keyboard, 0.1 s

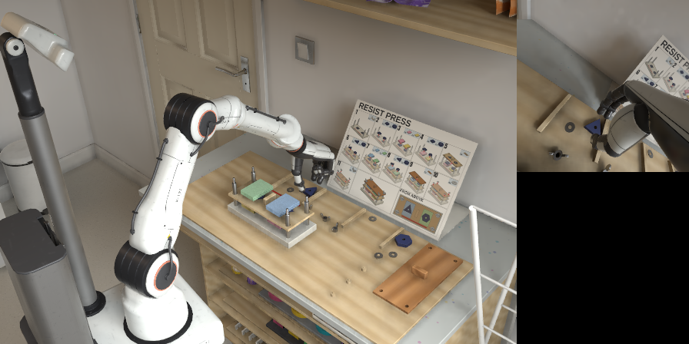R 102 1130 1605, 0 100 0, 72 0 69, 48, tips 21 32 176, 34 101 178, 9 101 178, -14 57 94, -30 56 85. Base. Camera 1185, -3 56 83, 100 5 0

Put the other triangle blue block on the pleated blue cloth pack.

> f7
